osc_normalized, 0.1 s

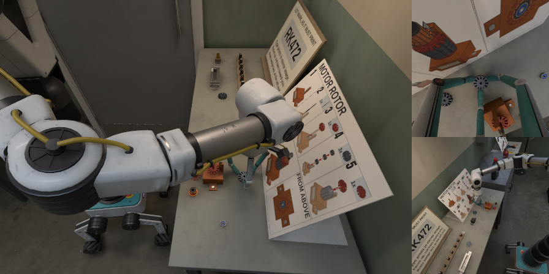R 597 -284 11, 0 0 -100, -93 -37 0, 33, tips 0 -21 199, 20 12 199, -20 12 199. Base. Camera 463 -639 610, 4 66 -75, 100 -9 -3

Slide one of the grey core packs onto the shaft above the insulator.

[-0.001, 0.001, 0.020, 0.000, 0.000, 0.000, 0.79, 0.000, 0.000, 0.000, 0.000, 0.000, 0.000, 0.000, 0.000, 0.000, 0.000, 0.000, 0.000]
